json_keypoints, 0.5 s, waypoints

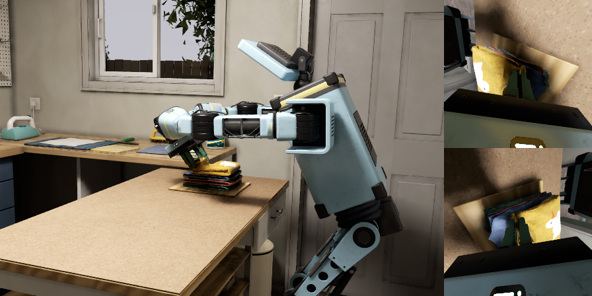R 523 -56 939, -58 2 -81, -81 -2 58, 7. L 522 88 941, -57 -5 -82, 82 1 -57, 5. Base. Camera -176 1751 1291, 32 -93 -15, -94 -33 3
{"right": {"points": [592.6, -58.9, 1037.1, 534.0, -55.8, 931.6, 511.8, -56.5, 947.4]}, "left": {"points": [591.1, 93.9, 1039.1, 532.6, 87.9, 933.8, 512.1, 87.5, 948.1]}, "base": [0.0, 0.0, 0.000]}

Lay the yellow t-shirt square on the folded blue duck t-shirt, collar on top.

{"right": {"points": [592.8, -62.0, 1035.0, 533.5, -59.1, 930.0, 513.0, -59.7, 944.5]}, "left": {"points": [591.9, 91.3, 1037.4, 531.9, 85.4, 933.2, 515.4, 85.1, 944.6]}, "base": [0.1, 0.2, 0.000]}
